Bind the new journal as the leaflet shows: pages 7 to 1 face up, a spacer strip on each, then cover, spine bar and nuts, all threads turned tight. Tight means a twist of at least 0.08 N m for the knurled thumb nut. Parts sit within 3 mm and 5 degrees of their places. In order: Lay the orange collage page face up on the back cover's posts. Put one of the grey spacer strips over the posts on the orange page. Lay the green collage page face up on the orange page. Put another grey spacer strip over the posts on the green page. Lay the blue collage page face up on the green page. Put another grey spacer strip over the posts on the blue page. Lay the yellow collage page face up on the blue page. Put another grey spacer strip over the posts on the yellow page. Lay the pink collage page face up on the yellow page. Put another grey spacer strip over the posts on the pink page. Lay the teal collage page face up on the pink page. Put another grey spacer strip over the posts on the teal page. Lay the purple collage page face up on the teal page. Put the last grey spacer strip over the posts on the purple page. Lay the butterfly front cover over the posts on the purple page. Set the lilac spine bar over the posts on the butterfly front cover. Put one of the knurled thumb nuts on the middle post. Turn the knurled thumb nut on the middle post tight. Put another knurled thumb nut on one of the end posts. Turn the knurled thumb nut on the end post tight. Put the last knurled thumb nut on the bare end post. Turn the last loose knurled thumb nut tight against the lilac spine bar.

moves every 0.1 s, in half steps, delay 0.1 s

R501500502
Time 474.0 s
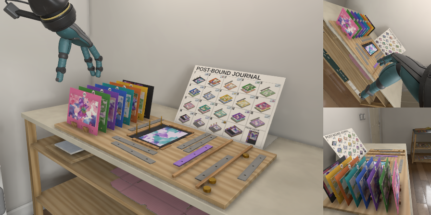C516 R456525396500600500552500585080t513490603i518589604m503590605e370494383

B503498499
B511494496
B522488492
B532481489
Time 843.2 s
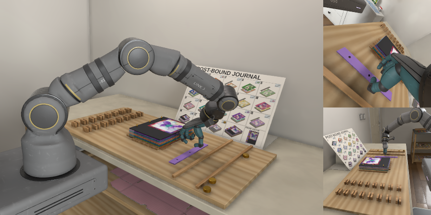C516 R530594464500600500423500563017t514518590i514560591m505537562e484516428

Rt500499500
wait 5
R500520500
R500540500
R500546500499498503500
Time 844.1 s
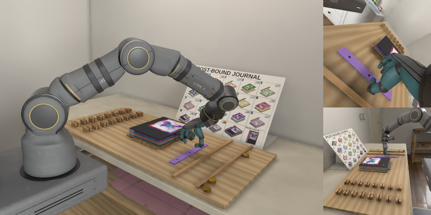C516 R530595464500600500423500563020t513516591i514562591m505537563e484517428

R500538500
R500524500
R500512500500500500500
hold
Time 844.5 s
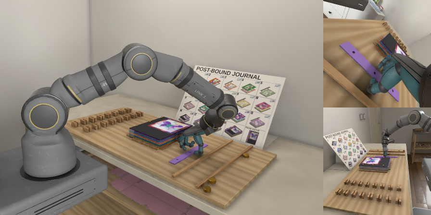C516 R530601464499600500422499563020t513516591i514562591m505537563e486520429

hold
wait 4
Rt501506500i501495501
Rt501511500i501489501
Rt500505499i500496499m500500499
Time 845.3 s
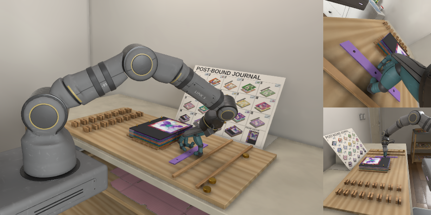C516 R530602464499600500422500563017t514519591i514560592m505537563e486520429

Rt501510496i502490495m500500497
hold
Rt501506498i501494498m500500497
Rt501507497i501493497m500500497
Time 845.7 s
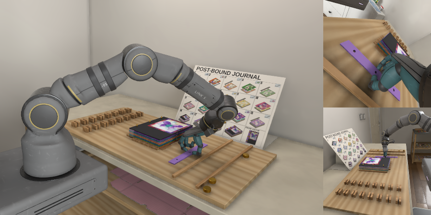C516 R530602464499600500422500563010t515524590i515556591m505537560e486520429

Rt501509497i501491497
Rt501510496m500500498
Ri502490496
Rt501511495i502489495
hold
Rt501513495i502488495m500500499
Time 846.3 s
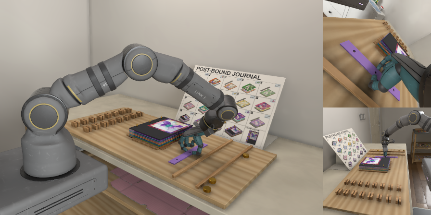C516 R530602464499600500422500563010t515524590i515556591m505537556e486520429

hold
Rt501514494i502487494
Rt501514493i502486493
hold
Rt502516492i503485492m500500499
Rm499495500
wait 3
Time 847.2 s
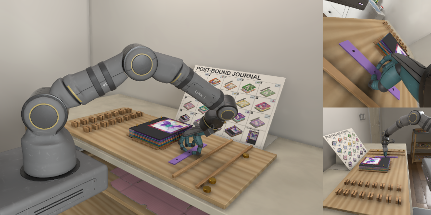C516 R530602464499600500422500563007t516524590i517556592m504532556e486520429

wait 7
R500494500
R500484500
R500470500
R500458500
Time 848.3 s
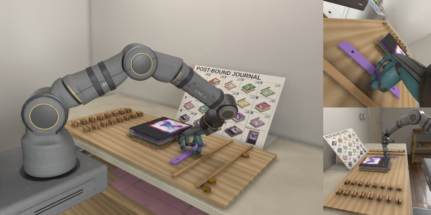C516 R530601464499600500422500563007t515524591i517556592m504532556e486520428

R500438500
R500422500
R500434500
hold
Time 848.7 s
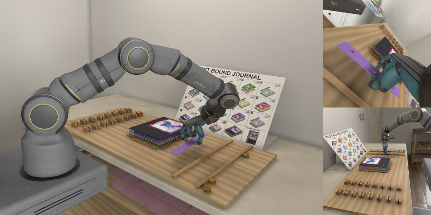C516 R530591464500600500422500563007t515524591i517556592m504532556e483516428

hold
hold
hold
hold
R478494536500502500500
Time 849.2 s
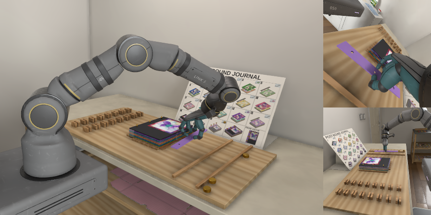C516 R530588464499600500422500563007t515524591i517556592m504532556e482514427

R455488571500504500500
R437482602498506501500
R430480614
R429482615498506501500
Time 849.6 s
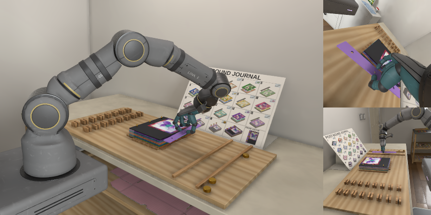C516 R523586475499600499424500565007t515524591i517556592m504532556e480512430

R427482616500506500500
R427482616500506500500
R428484613500506500500
R436508603500506500500
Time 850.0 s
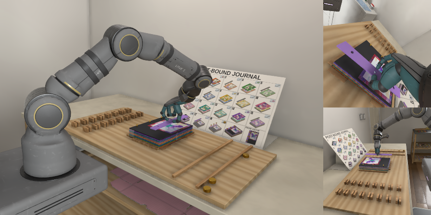C516 R512583493499600499426500567007t515524591i517556592m504532556e474509436

R446530587
R464534559
R482522531500502500500
R493508512
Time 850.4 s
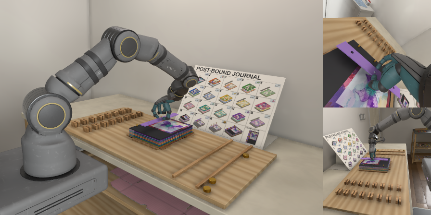C516 R504587507499600498427501569007t515524591i517556592m504532556e472510442

hold
hold
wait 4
R473502513501500502500e484492508
R449506524
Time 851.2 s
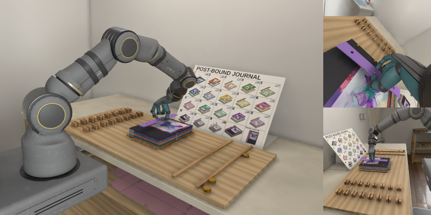C516 R503587507499600498428501569007t515524591i517556592m504532556e472511443

R441506531501502502500
R452506526
R470506517
hold
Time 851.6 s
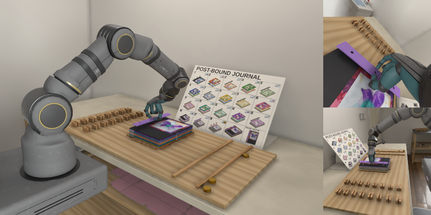C516 R495588512499600499428500569007t515524591i517556592m504532556e469509444

R495506503
R498506501
R498508501
R498506501
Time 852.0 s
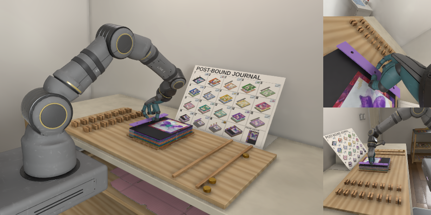C516 R493589513498600499428500570007t515524591i517556592m504532556e468509445

R498506501
R500504500
hold
R502502499
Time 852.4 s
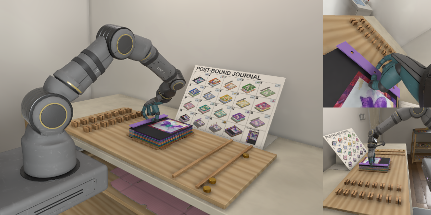C516 R493590513498600499428500570007t515524591i517556592m504532556e468509445

hold
R502500499
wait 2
R502502499
R502506499
hold
